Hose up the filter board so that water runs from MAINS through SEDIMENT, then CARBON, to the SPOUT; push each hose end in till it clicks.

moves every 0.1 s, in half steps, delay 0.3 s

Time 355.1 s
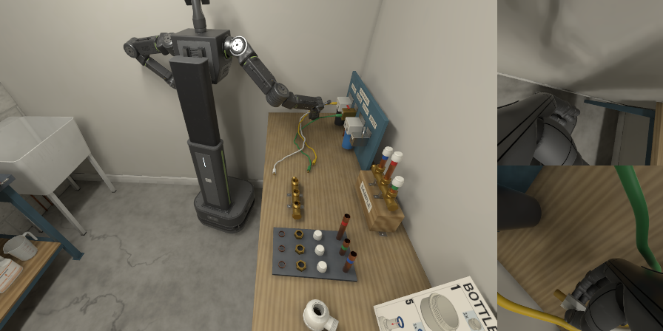C541 R602693595508523597509597476012t514527604i518552604m506550606r492535547l482535543e532630531 L410676631586528457503414449081t513510603i518411604m503410605r489410602l476412586e320592643

R509482491490510500500
R522468483480518501500
R535458479472522500500
R551452478468526501500e551420488
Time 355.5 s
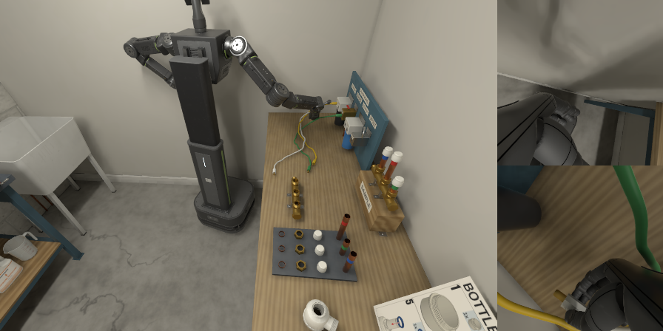C541 R603692594510525596509596474012t514527603i518552604m506550606r491536547l482535543e532628530 L410676631586528457503414449081t513510603i518411604m503410605r489410602l476412586e320592643

R563452478466528501500t500528487r500501500
R574456481468526501500
R578462482472524500500
R571472487
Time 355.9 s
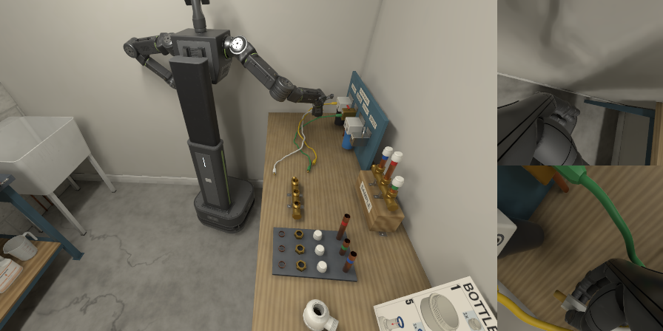C541 R610685590522541589504590458012t513527603i518552604m506550606r491536547l482535543e539617527 L410676631586528457503414449081t513510603i518411604m503410605r489410602l476412586e320592643

R557482491490508500500i500488496m498478487
R536490495
hold
hold
